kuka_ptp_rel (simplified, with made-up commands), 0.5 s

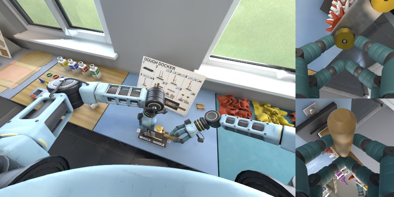R joints 54 66 -101 105 133 -47 -148, 288 -135 100, -27 78 -57, -74 21 64, 19, tips 18 -20 131, 19 16 131, -19 6 130, -19 -5 131. L joints 71 18 -93 112 -105 100 -65, 315 33 182, -8 20 -98, -94 -35 0, 22, tips 18 19 131, 19 -20 131, -19 -5 127, -19 7 127. Torso joints 815. Base. Camera 125 3 703, 56 4 -83, 6 -100 0

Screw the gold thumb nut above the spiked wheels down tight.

R: GRIP(4.4)
L: PTP_REL {A1 1.42, A2 -0.08, A3 -1.50, A4 0.88, A5 -1.13, A6 -0.65, A7 -9.63}
L: GRIP(5.2)
L: SET_thumb({thumb_x -0.2, thumb_y -16.5, thumb_z -11.9})
L: SET_index({index_x 0.0, index_y 20.8, index_z -22.7})
L: SET_middle({middle_x 0.0, middle_y 20.5, middle_z -19.1})
L: SET_ring({ring_x 0.0, ring_y -21.5, ring_z -18.2})
